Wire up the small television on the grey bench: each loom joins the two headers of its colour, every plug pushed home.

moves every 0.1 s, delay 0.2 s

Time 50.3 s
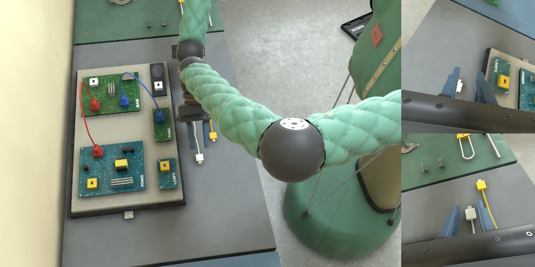C555 R486772538490564576599500512032e523664595 L500761421509570430402492479032e547663359

L502498498
hold
hold
R501510499
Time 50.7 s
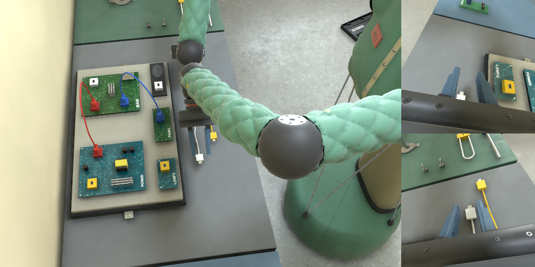C555 R486772538490564576599500512032e523664595 L501761417509564424401500488032e546662361

R501521499
R501521499
R500513499
R501505499
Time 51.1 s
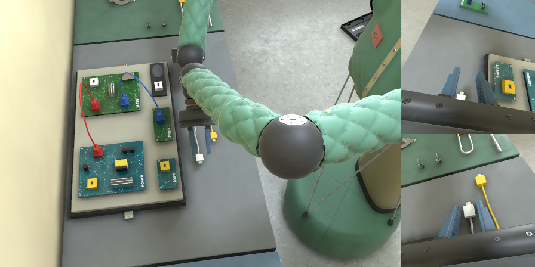C555 R486779537491564576599500512032e521668593 L501761417509564424401500488032e546662361

hold
hold
hold
R501498500500500500468
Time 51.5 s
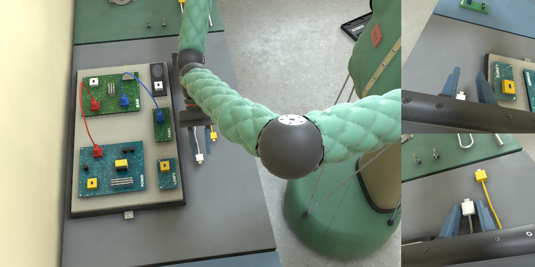C555 R486781537490564576599500512032e521669593 L501761417509564424401500488032e546662361

hold
hold
hold
hold
hold
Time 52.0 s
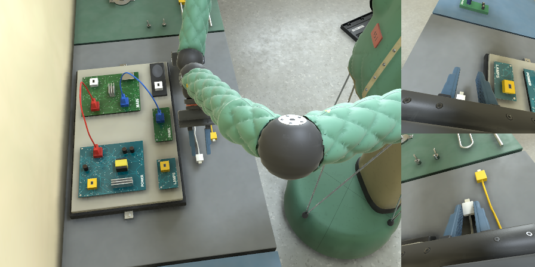C555 R486781538491564576599500512021e521669593 L501761417509564424401500488032e546662361

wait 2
R501498499494500499500 L500511509
R501497498488500499500 L499522519
R500496499483500498500e513503528 L498525523
R501495497479500498500e517507535 L498522522
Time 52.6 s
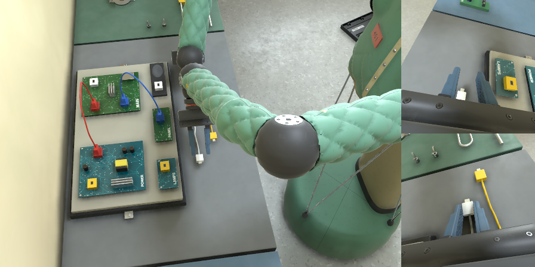C555 R486780537491571570599500512021e523670599 L501766421509564424401500488032e543666364

R502494496476500498500e523523549 L500513513
R502493496475500498500e526530551 L501503504
R502493497476500498500
R502493496478500498500
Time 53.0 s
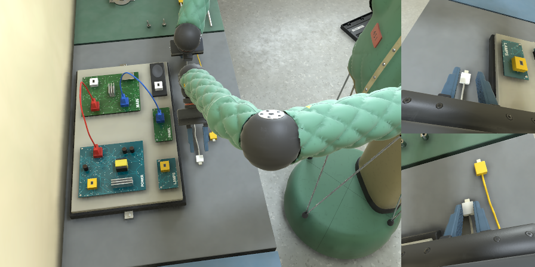C555 R486779536495590543599500512021e533675619 L500772427509564424401500488032e539670370

R501494495482500498500 L501499498
R500495496486500498500
R500497498492500499500
R501498499
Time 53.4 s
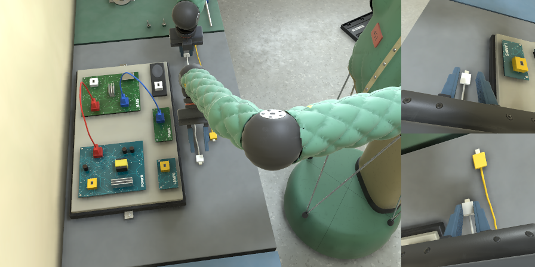C555 R486777535498599516599500512021e543681632 L500772427509564424401500488032e540671369

hold
hold
L502511498
L502522497
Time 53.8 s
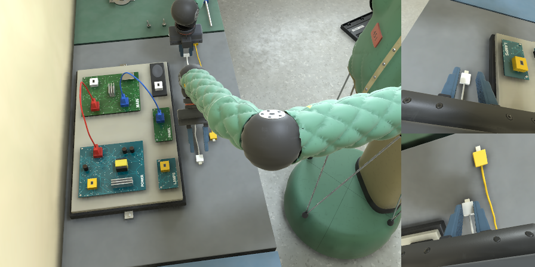C555 R486777535498599514599500512021e544681633 L500772427509564424401500488032e539671370

L501521497e493516509
L500512499e494510510
L501505500500501501500e496508506
hold
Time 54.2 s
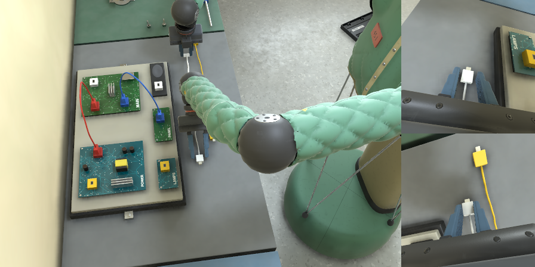C555 R486777535498599514599500512021e543681633 L500780426509564424401500488032e538675371

L502498499500500500500
hold
L501499499500500500468
hold
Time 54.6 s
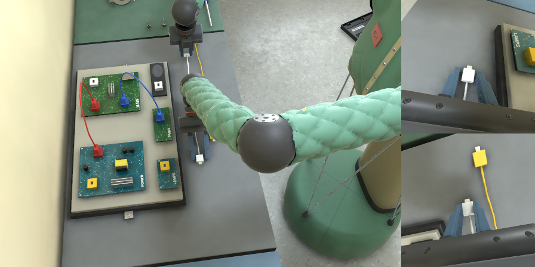C555 R487776535498599514599500512021e543681633 L500781426509564424401500488032e538675371

hold
hold
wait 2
R497493496497505502500 L499491508504496504500
R492487492495511504500 L497483517507492509500
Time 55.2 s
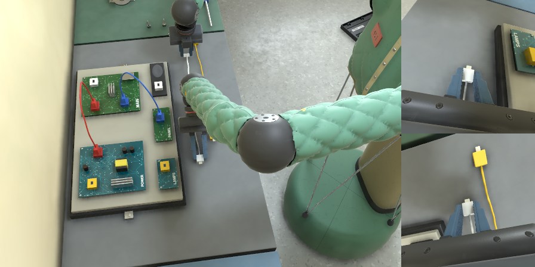C555 R486777535498599514599500512021e543681633 L500781426509564424401500489021e538675371

R486481488492516506500 L495475525511488514500
R482478484490520508500e499499499 L493473529513485516500
R478478482489522509500e496499496 L491474532515483518500e502497498
R475480480489522510500e494501493 L489480532515484518500e500499500
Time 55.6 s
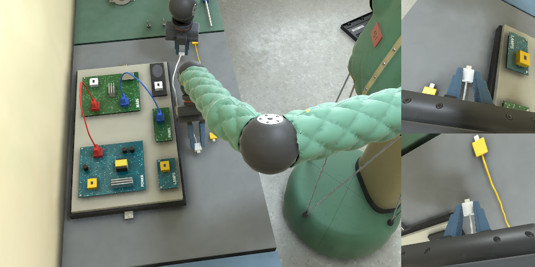C555 R482771531494600505600507493021e544681634 L498773435507574433404486474021e539674369

R473483478488523510500e491503491 L487484532515484518500e499503501
R471485478488523510500e489504489 L486487531515483518500e498506502
R471486479489522509500e488505488 L485489530515483518500e498507501
R471486479489522509500e486505486 L485491530515484519500e498508502
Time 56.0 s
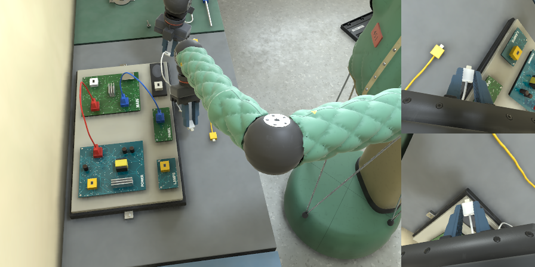C555 R468763521477597491587516454021e543680632 L491765451498589454424469443021e540671367

R469486478488523510500e485505483 L484491531515484519500e497508502
R467486478488523510500 L484492530515484519500
R465488478489523510500 L484492530516483519500
R463489478489522509500 L484494529515484518500
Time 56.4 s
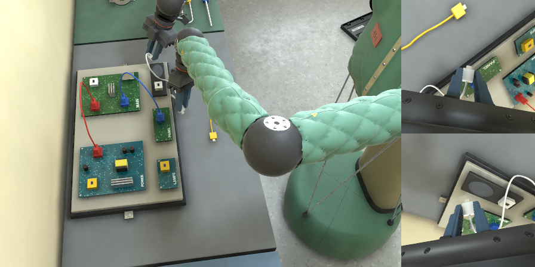C555 R454757511461591485564515424021e538681627 L483761464481594471451466420021e540673367

R457490477489522510500e476509469 L483493529515484519500
R452492479489522510500e475510466 L483493529515483519500
R448495480491519508500e474511462 L483493529515483519500
R448499484493514506500e475513461 L483494527515484518500
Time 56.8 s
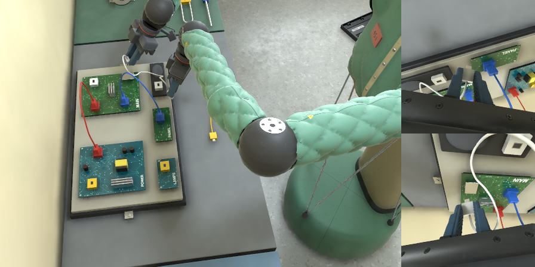C555 R438754503446583486537509408021e532683619 L476759475463591483478474406021e539676369

R450504487495510505500 L484495527515484518500
R459508490497507504500 L486497523513486516500e491517518
R474514493498505503500 L490506517509490512500e492518516
R489517497 L496512509505495507500e494518512
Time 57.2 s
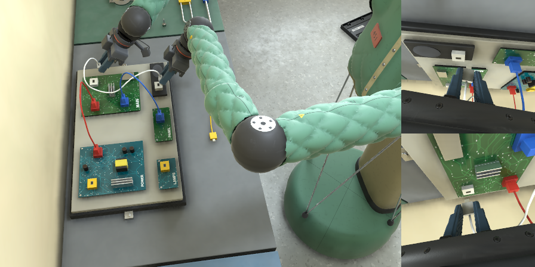C555 R414756495437577490516500401021e522688602 L467758488441580490509495401021e535682376

R498512500 L500510503502498503500
hold
hold
hold
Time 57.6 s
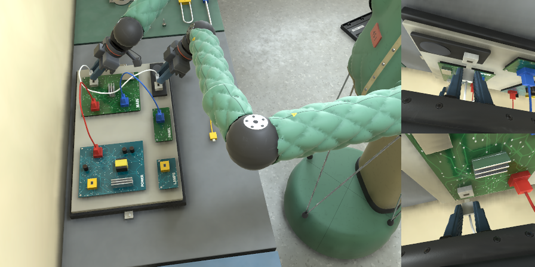C555 R411762495436576491515500401021e520691600 L465762491436577491514500401021e533685379

hold
R500504499 L501503499
R501508499 L501508499
R501510499 L501510499
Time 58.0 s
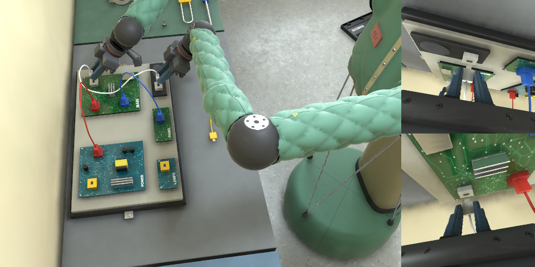C555 R411762495436576491515500401021e520692599 L466762491437577491514500401021e533686379

R501508499 L501509499
R501508500 L501509499
R501512500 L501512499
R501516500 L501516499
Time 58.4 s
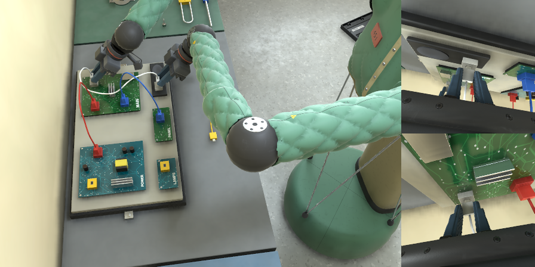C555 R411765495435576490515500401021e520694599 L466765491435576491514500401021e533688379

R501519500 L501517499
hold
R501512499 L501513499
R501506499e496501492 L501507499e499504503
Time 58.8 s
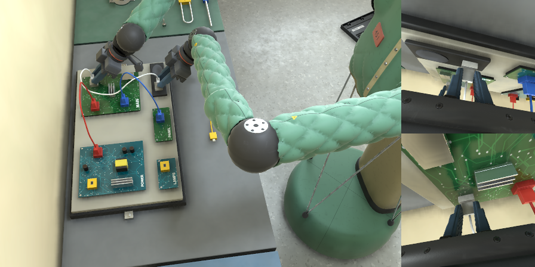C555 R411766495434575490515500401021e520696599 L466767491434575491514500401021e533690379

R501500499e497498493 L501500499e500499500
R501498499 L501499499e500499500
L501498499500500499500e499503502
Le499504502
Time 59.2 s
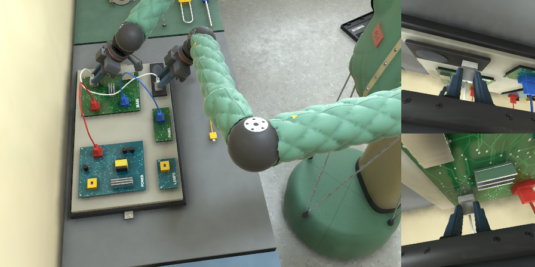C555 R411766495436576490515500401021e520694599 L465767491436577491514500401021e533689379

hold
hold
hold
hold
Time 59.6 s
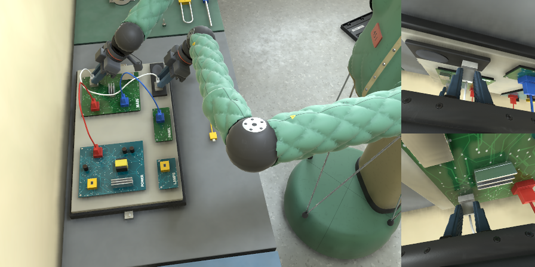C555 R411766495436576491515500401021e520694599 L465767491436577491514500401021e533689379

hold
R501497500 L501497499
R501496500
hold
hold
R502498499 L502498499500500500500
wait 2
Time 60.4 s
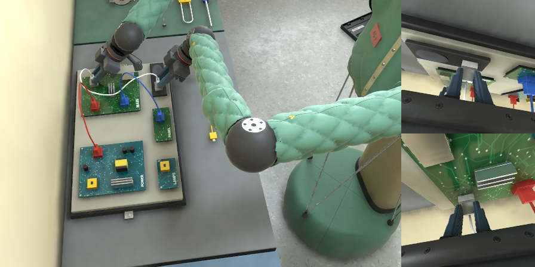C555 R411766495436577491515500401021e520694599 L465767491437577491514500401021e533689379

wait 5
R502498499500500500511 L501498499500500500511
hold
hold
hold
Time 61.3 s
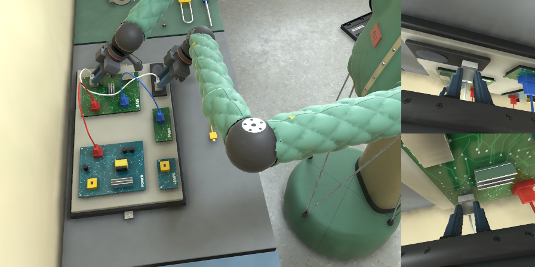C555 R411766495436576491515500401021e520694599 L465767491437577491514500401029e533689379

hold
hold
R503496500 L503497499
R510487501 L511487500
R520479504501499499500 L519479500499501499500
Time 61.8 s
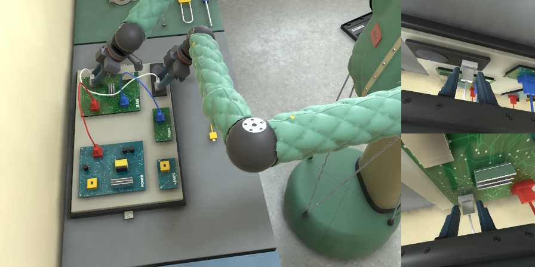C555 R411766495436576491515500401032e520694599 L465767491437577491514500401032e533688379

R531481513504497497500e508488514 L525479498494506493500
R538487522508494494500 L526484494489512487500
R543493529511491492500 L524490491487515483500e502483501
R547496533512489490500 L522496488486516481500e502485500
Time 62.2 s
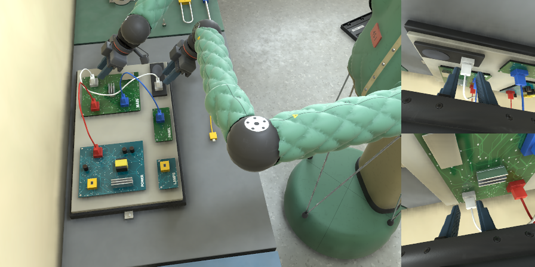C555 R421760499439579492518504402032e525687608 L474759491442581490507493401032e534681377

R553498538514488489500 L521499484485517480500
R556498540515487488500e522489529 L521500481485517480500
R556498542516486487500e521488525 L520501479485517481500
R556497542517485486500e522489525 L520502477485517481500
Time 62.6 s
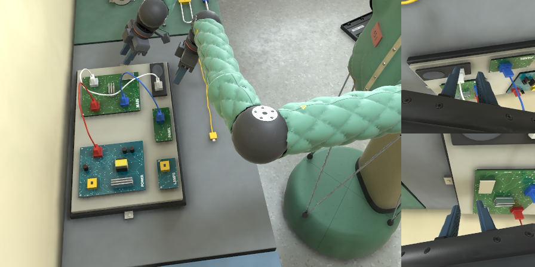C555 R438758512449586497533516407032e532683619 L482758486460591485482476405032e536675377

R556499542519484485500e519491520 L520502475485517480500
R551500541520483484500e515493515 L519502474485517481500
R544500537520483484500e510492509 L518503473485517481500
R540500534520483484500e505492503 L518504472484517481500
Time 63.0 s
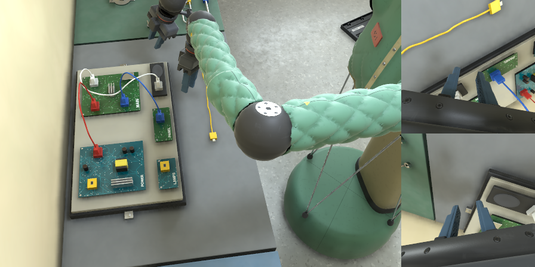C555 R462758532465593511557530423032e543677632 L491759477483594472450467420032e536672376

R533501529520483484500e499492497 L517503473485516481500
R528501527521482484500e495492493 L518503472485517481500
R523501524521483484500e491493489 L518504472485517481500e497490517
R520500521521483484500e489492486 L518506472484517481500e497483521
